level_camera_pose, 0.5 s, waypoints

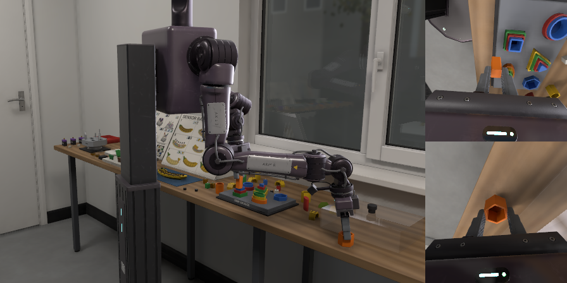R 414 516 1210, 16 99 -4, 21 0 98, 39. L 105 434 1565, 12 98 -13, 75 0 66, 19. Base. Camera 556, 0 19 98, 100 -1 0
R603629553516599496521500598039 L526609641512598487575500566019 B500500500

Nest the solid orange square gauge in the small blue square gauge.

R603629553517599496521500598000 L528610653512598487575500566000
